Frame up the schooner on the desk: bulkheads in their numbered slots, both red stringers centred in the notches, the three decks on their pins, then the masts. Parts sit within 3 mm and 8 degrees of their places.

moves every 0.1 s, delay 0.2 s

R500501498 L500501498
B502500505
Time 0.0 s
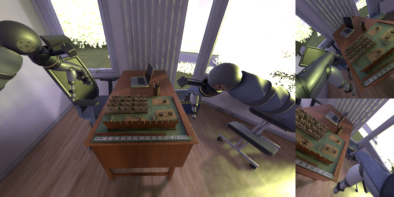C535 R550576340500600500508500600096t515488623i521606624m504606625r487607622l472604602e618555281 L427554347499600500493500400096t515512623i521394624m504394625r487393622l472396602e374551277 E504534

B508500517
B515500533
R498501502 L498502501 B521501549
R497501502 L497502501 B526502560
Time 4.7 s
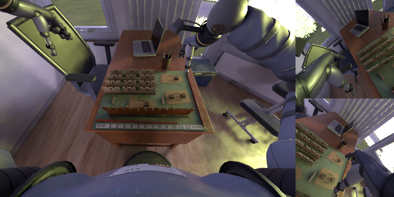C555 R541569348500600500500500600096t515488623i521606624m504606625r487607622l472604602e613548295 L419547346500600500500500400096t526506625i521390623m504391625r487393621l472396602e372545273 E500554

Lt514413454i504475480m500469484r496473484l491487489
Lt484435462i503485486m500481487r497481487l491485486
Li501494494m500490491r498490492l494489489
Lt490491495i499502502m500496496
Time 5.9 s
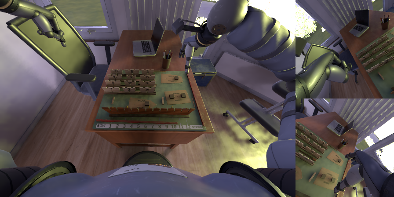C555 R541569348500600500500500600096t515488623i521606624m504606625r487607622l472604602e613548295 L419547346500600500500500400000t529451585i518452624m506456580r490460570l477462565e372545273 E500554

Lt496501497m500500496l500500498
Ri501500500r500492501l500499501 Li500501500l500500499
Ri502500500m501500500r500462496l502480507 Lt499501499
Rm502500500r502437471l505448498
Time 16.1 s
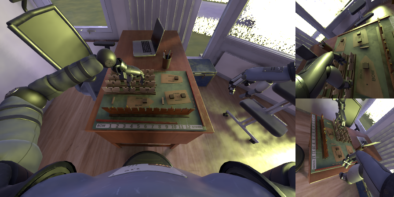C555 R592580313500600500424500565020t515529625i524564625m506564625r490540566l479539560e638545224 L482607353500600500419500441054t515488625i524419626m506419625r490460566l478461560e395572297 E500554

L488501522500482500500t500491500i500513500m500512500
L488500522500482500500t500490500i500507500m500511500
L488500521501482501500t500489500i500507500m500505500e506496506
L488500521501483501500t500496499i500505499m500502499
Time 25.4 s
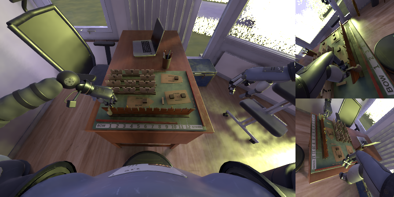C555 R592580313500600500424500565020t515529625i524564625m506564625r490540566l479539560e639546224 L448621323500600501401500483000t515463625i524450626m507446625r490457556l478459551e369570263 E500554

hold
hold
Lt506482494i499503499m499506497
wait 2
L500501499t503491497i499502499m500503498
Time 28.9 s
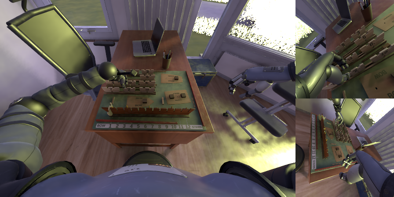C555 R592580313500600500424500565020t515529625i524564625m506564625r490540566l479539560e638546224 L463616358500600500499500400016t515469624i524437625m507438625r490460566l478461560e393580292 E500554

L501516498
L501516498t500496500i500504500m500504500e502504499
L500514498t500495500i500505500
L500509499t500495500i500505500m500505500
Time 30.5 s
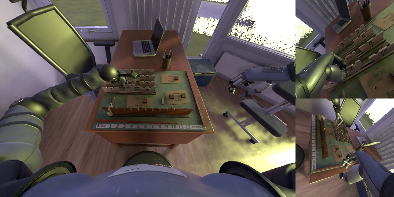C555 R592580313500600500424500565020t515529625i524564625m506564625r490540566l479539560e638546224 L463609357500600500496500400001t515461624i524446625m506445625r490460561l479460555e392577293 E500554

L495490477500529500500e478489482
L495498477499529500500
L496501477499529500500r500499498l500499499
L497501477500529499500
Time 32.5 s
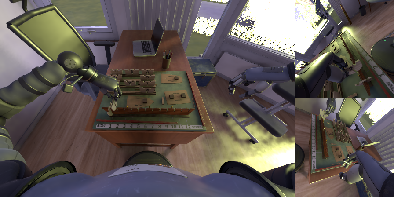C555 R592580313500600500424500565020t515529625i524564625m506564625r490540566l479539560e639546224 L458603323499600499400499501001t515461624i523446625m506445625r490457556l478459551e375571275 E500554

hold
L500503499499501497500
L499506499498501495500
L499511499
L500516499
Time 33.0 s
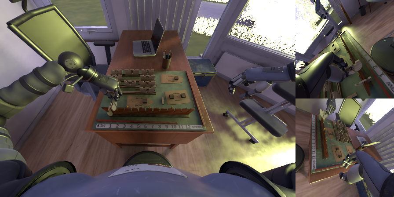C555 R592580313500600500424500565020t515529625i524564625m506564625r490540566l479539560e638546224 L458604323502600498400502502001t515461624i523445625m506445625r490457556l478459551e375571275 E500554

L500519499
L500520499e502505501
L500518499
L500516499
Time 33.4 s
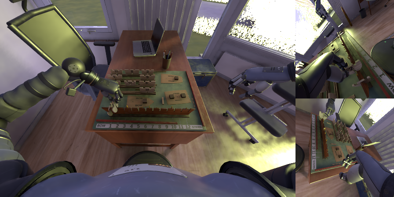C555 R592580313500600500424500565020t515529625i524564625m506564625r490540566l479539560e638547224 L458611323504600497400504502001t515461624i523446625m506445625r490457556l478459551e374574273 E500554

L500517498
L500517498
L500513498t501489496i499507497
L501509499
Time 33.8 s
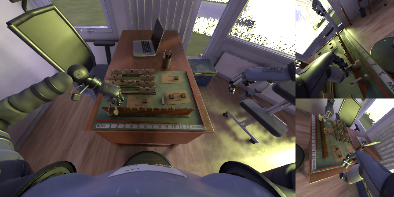C555 R592580313500600500424500565020t515529625i524564625m506564625r490540566l479539560e639546224 L457618323504600497400504502001t515461624i523446625m506445625r490457556l478459551e375575272 E500554

L501505499
hold
hold
hold
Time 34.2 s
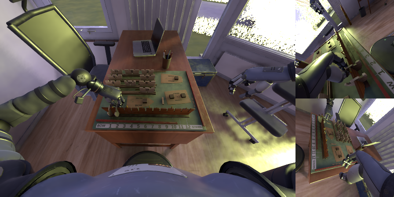C555 R592580313500600500424500565020t515529625i524564625m506564625r490540566l479539560e638546224 L458621323504600497400504502000t515461624i524446625m506446625r490457556l478459551e375576272 E500554

hold
Lt500494498i499503499m500503499
L500501499t500499500i500501500m500501500
Lt500501500i500498500m500498500
L500499499t500503500i500497500m500497500
L500490498t500504500i500496500m500496500
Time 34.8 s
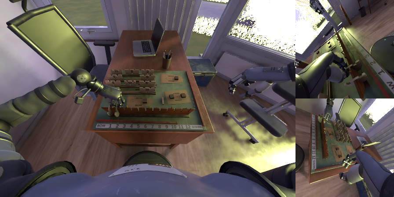C555 R592580313500600500424500565020t515529625i524564625m506564625r490540566l479539560e638546224 L458621323504600497400504502003t515463624i524445625m506445625r490457556l478459551e375576272 E500554

L501480501500499500500t500505500i500495500m500495500r500501502l500501501
L506473511500494500500i500495500m500496500r500500504l501503503
L511472523500487500500m500497500r500501504l501502505
L518481536501479501500r500503504
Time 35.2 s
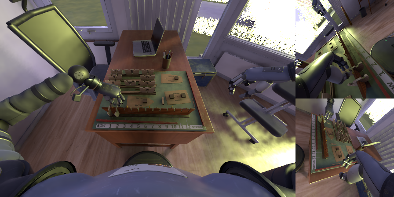C555 R592580313500600500424500565020t515529625i524564625m506564625r490540566l479539560e639546224 L459612327504600497400504496014t515468624i524439625m506439625r490457559l479461553e375575274 E500554

L522493545501473501500r500502504l500500502
L524500549500471501500r500501505l500500504e525502532
L524501550500470501500
L524501550501470501500l500500502
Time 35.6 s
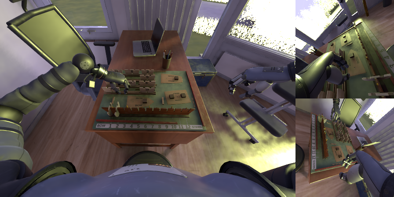C555 R592580313500600500424500565020t515529625i524564625m506564625r490540566l479539560e639546224 L467609343503600498407502463015t515468624i524438625m506438625r490460563l478461557e383574285 E500554

L524501549501471501500r500500501l500500501
L524501549501471501500
L524501550501470501500
L524502549501470501500
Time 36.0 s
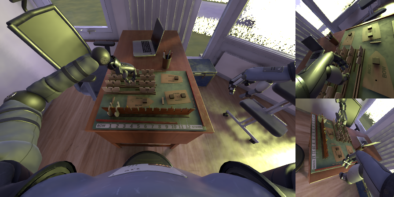C555 R592580313500600500424500565020t515529625i524564625m506564625r490540566l479539560e639546224 L478609368502600499436501423015t515468624i524438625m506438625r490460566l478461559e397575298 E500554

L524501549501470501500
L524501550501471501500
L524503549500471502500e566488523
L521509542500474502500e565486518
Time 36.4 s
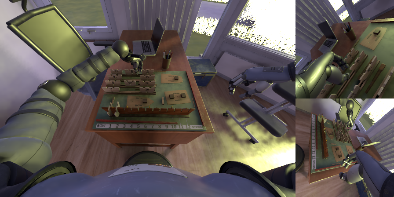C555 R592580313500600500424500565020t515529625i524564625m506564625r490540566l479539560e638546224 L488609390501600499474500403015t515468624i524438625m506438625r490460566l478461559e419573310 E500554

L517515533501480501500
L508518518501488501500
L501518504
L498512498
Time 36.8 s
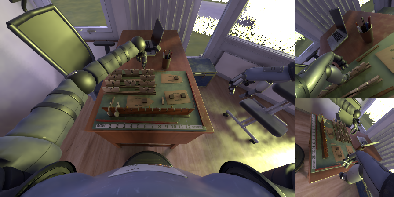C555 R592580313500600500424500565020t515529625i524564625m506564625r490540566l479539560e638546224 L494614402500600499498499400015t515468624i524438625m506438625r490460566l478461559e440569315 E500554

hold
hold
hold
hold
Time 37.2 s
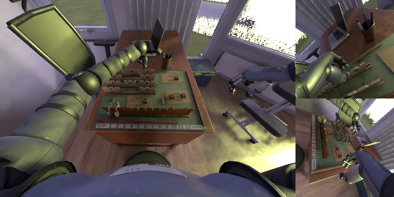C555 R592580313500600500424500565020t515529625i524564625m506564625r490540566l479539560e638546224 L494616402500600499499499400015t515468624i524438625m506438625r490460566l478461559e440571315 E500554

hold
hold
hold
hold
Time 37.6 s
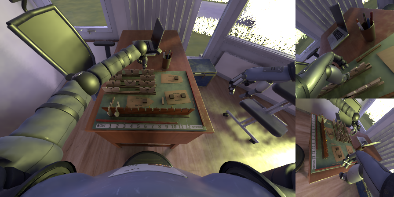C555 R592580313500600500424500565020t515529625i524564625m506564625r490540566l479539560e638546224 L494617402500600499499499400015t515468624i524438625m506438625r490460566l478461559e440571315 E500554

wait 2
L500505497
L500511497
L500516498
L500517498t500496500i500504500m500504500
L500514498t500495500i500505500m500505500
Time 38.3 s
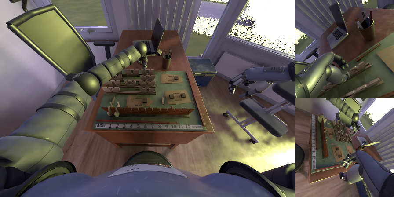C555 R592580313500600500424500565020t515529625i524564625m506564625r490540566l479539560e638546224 L494620402500600499499499400015t515468624i524438625m506438625r490460566l478461559e441573314 E500554

L499508498i500505500
L500504498t500496500i500505500m500505500
Lt500496500i500505500m500505500
Lt500496500i500506500m500505500
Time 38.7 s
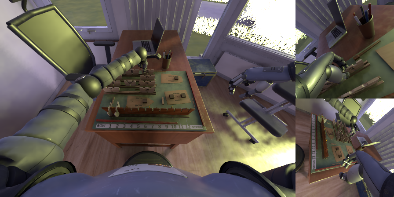C555 R592580313500600500424500565020t515529625i524564625m506564625r490540566l479539560e638546224 L494625402500600499499499400006t515464624i524443625m506443625r490460566l478461559e441574314 E500554

Lt500498499i499501499m500501499
Lt501492497i498503498m500502498r500500499l501500499
L499499498t502487495i498504497m500504497r500500497l501499497
L499490498t502487495i499506498m500505497
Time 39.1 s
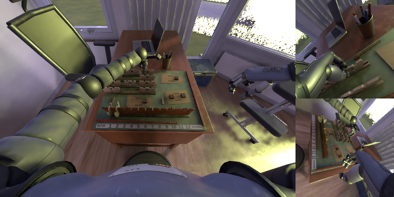C555 R592580313500600500424500565020t515529625i524564625m506564625r490540566l479539560e638546224 L494625402500600499499499400002t515462624i524445625m506445625r490460566l478461559e441575314 E500554

L500479498r500500497l501500497
L500462498t501489496m499506498r500500497l501500498
L499449497l500500498
L498442494500502500500r500500497l500500498e496473504
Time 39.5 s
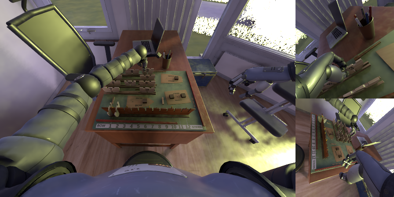C555 R592580313500600500424500565020t515529625i524564625m506564625r490540566l479539560e638546224 L494619402500600499499499400000t515461624i524445625m507445625r490460562l479461556e440571315 E500554

L496445488500506500500e490474504
L491461474500515500500r500499497l500499498e471489498
L486480459500523500500e455504492
L483493452500526500500
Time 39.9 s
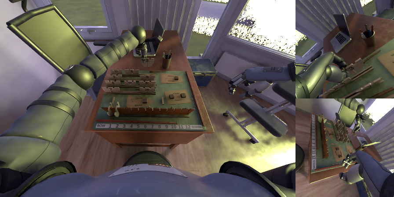C555 R592580313499600500424500565020t515529625i524564625m506564625r490540566l479539560e638546224 L493595399500600500492500400000t515461624i524445625m506445625r490460559l479461554e432562316 E500554

L483499450499527500500m500506497r500499498l500499499
L484501450499528499500
L484502450499528499500
L484502451499528500500r499499499l500499499
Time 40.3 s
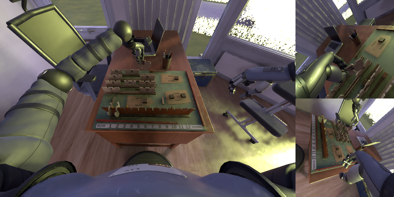C555 R593580313500600500424500565020t515529625i524564625m506564625r490540566l479539560e639546224 L486591379500600501455500411000t515461624i524446625m506446625r490458557l478459552e411567309 E500554

L484501451499528500500
L484501451499528500500
L484502451499528500500e475504480
L484502451499528500500e475502479
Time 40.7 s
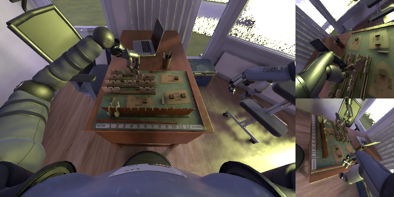C555 R592580313499600500424500565020t515529625i524564625m506564625r490540566l479539560e639546224 L478591356500600501420500440000t515461624i524446625m507446625r490457556l478458551e396570299 E500554

L484502451499528500500
L484501451499528500500
L485504453499527500500
L488514462499521500500
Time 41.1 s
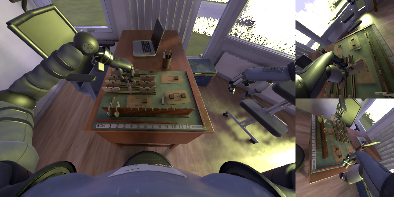C555 R592580313499600500424500565020t515529625i524564625m506564625r490540566l479539560e639546224 L472592337500600501404500473000t515461624i524446625m507446625r490457556l478458551e386571290 E500554

L492525473499515500500
L496525486499508500500
L499519495
L500513498499500500500
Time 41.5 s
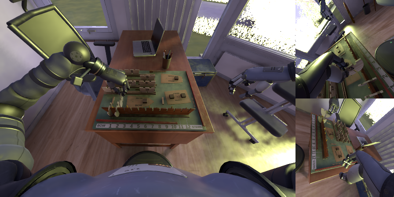C555 R592580313500600500424500565020t515529625i524564625m506564625r490540566l479539560e639546224 L468598323500600501400500501000t515461624i524446625m507446625r490457556l478458551e381574283 E500554

L500508499
L500504499
hold
hold
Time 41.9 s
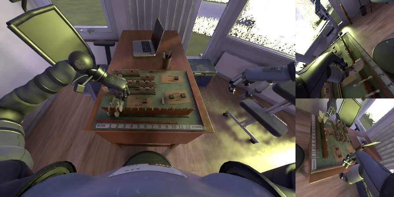C555 R592580313500600500424500565020t515529625i524564625m506564625r490540566l479539560e638546224 L467603323500600500400500501000t515461624i524446625m507446625r490457556l478458551e381575282 E500554

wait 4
L501501500
hold
hold
hold
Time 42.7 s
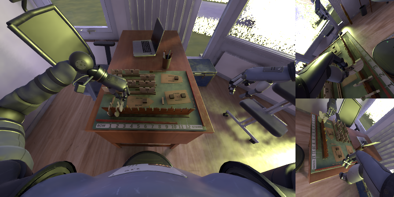C555 R592580313500600500424500565020t515529625i524564625m506564625r490540566l479539560e638546224 L468603323500600500400500501000t515461624i524446625m507446625r490457556l478458551e381576282 E500554

L499503500500501494500
L499506500500501490500
L498512500500501492500
L500516499
L501519499
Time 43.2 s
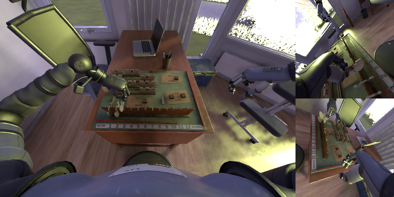C555 R592580313500600500424500565020t515529625i524564625m506564625r490540566l479539560e638546224 L468605324509600499400509502000t515461624i524446625m507446625r490457556l478458551e379578278 E500554

L501519499
L500518499
L500517498
L500516498
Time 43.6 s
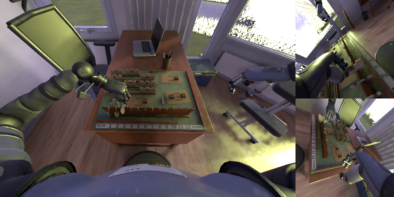C555 R592580313500600500424500565020t515529625i524564625m506564625r490540566l479539560e638546224 L468613324510599499401510503000t515461624i524446625m507446625r490457556l478458551e379581276 E500554

L500516498t501490497r500499500
L501513499
L501510499
L500505499
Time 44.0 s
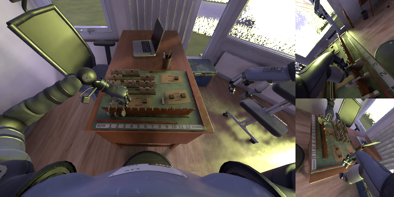C555 R592580313500600500424500565020t515529625i524564625m506564625r490540566l479539560e638546224 L468619323510599499401510503001t515461624i524446625m507446625r490457556l478458551e379583275 E500554

hold
hold
hold
hold
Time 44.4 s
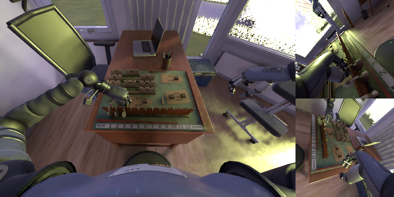C555 R592580313500600500424500565020t515529625i524564625m506564625r490540566l479539560e639546224 L468621323510599499401510503001t515462624i524446625m507446625r490457556l478458551e380584275 E500554

L500501499t500494498i499503499m500503498
Lt501500500i500501500m500501500
Lt500502500i500498500m500498500
L500499499t500503500i500497500m500497500
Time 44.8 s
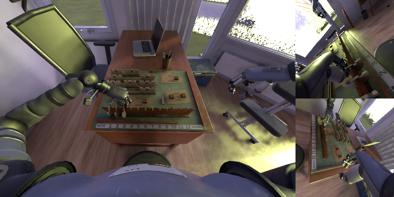C555 R592580313500600500424500565020t515529625i524564625m506564625r490540566l479539560e638546224 L468621323510599499401510503002t515462624i524445626m507445625r490457556l478458551e379584275 E500554

L500491499t500503500i500496500m500496500
L500480500500499500500t500505500i500494500m500494500r500501502l500501501e500491507
L495472506500493501500r500500504l501502505
L490471514500486501500r500501504l500501503
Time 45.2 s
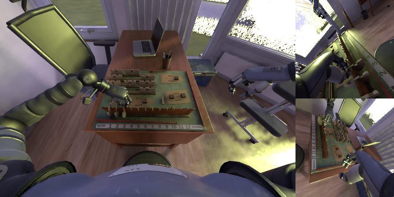C555 R592580313500600500424500565020t515529625i524564625m506564625r490540566l479539560e639547224 L467615324510599499401510501012t515467624i524440626m507440625r490457557l478458551e379582275 E500554

L485482522500479501500r500503504l501502505
L481494528500473501500r500503504l501501504
L478500530500471502500r500501505
L479500530499471502500
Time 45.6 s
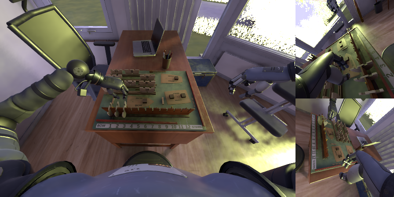C555 R592580313500600500424500565020t515529625i524564625m506564625r490540566l479539560e638546224 L461609333508600502404508473015t515469624i524438626m507438625r490460562l478461557e376577274 E500554

L480500530499471502500r500500502l500500502
L480501531500471502500r500500501
L479501531500471502500r500500501
L479500530499471501500
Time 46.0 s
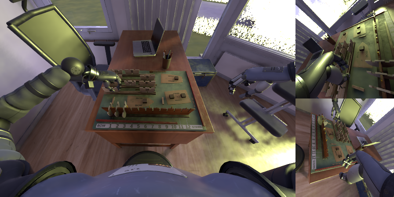C555 R592580313500600500424500565020t515529625i524564625m506564625r490540566l479539560e638546224 L452609347504600503424505435015t515469624i524438626m507438625r490460565l478461559e375575274 E500554

L479500530499471501500
L480500530499471501500
L480501530499471501500
L480502530498471501500
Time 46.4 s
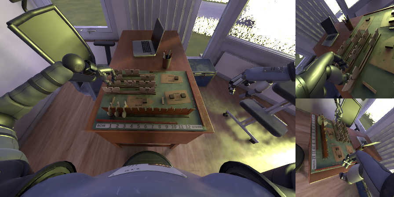C555 R592580313500600500424500565020t515529625i524564625m506564625r490540566l479539560e639546224 L442609360502600502459503409015t515469624i524438626m507438625r490460566l478461560e378576278 E500554

L482509526498475501500
L486516521499480501500e514505515
L492519511500488501500
L497516503
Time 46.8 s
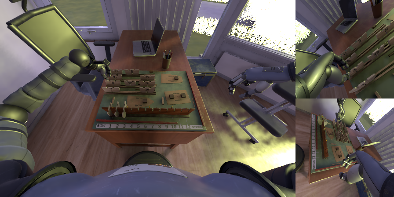C555 R592580313500600500424500565020t515529625i524564625m506564625r490540566l479539560e638546224 L434612372500600499495500400015t515469624i524438626m507438625r490460566l478461560e383578284 E500554

L500510499
hold
L501501498500500500500
hold
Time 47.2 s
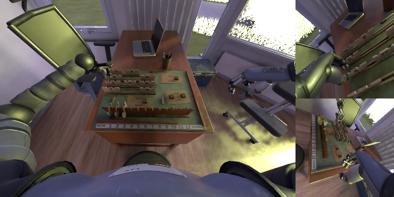C555 R592580313500600500424500565020t515529625i524564625m506564625r490540566l479539560e638546224 L434617373500600500499500400015t515469624i524438626m507438625r490460566l478461560e384579284 E500554

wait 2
L500505498
L501511497
L500516498
L500517499t500496500i500505500m500504500
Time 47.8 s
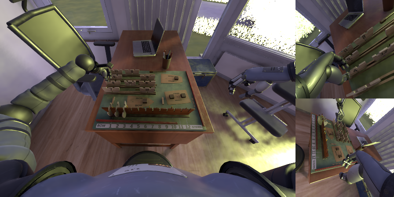C555 R592580313500600500424500565020t515529625i524564625m506564625r490540566l479539560e638546224 L434619373500600500499500400015t515469624i524438626m507438625r490460566l478461560e384580283 E500554

L501514498m500505500
L501508499t500496500i500506500m500505500
L500504499t500496500i500506500m500505500
Lt500496500i500506500m500505500
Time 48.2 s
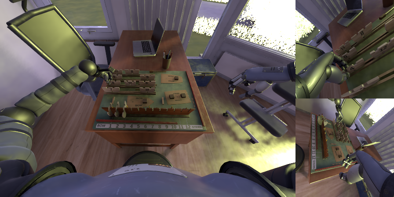C555 R592580313500600500424500565020t515529625i524564625m506564625r490540566l479539560e639546224 L434625373500600500499500400007t515465624i524443626m507443625r490460566l478461560e384582282 E500554

Lt500496500i499505499m500505500
Lt500497499i499503499m499501499
Lt500492497i498504498m499502498r500500498l501500498
L500499499t501487495i498506497m499504497r500500497
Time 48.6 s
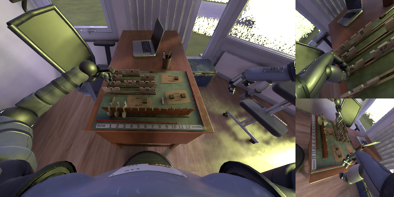C555 R592580313500600500424500565020t515529625i524564625m506564625r490540566l479539560e638546224 L434625373500600500499500400002t515464625i524447626m507446626r490460566l478461560e384582282 E500554

L500490499r500500497l501500497
L501478499t501488496i499508498m500506498r500500497
L501460499i499508497r500500497l501500497
L502447497500501500500i498508497r500500497
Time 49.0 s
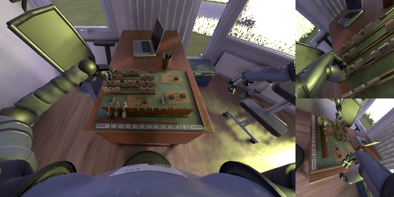C555 R592580313500600500424500565020t515529625i524564625m506564625r490540566l479539560e639546224 L434621373500600500499500400001t515462624i524446626m506446625r490460563l479461557e384581283 E500554

L507445491500507500500m499506497r500500497l500500498
L514453483500515500500i498506498r500499497l500500498e497482505
L521472475500522500500e495487500
L525490469500526500500t502488496r500499498l500499498
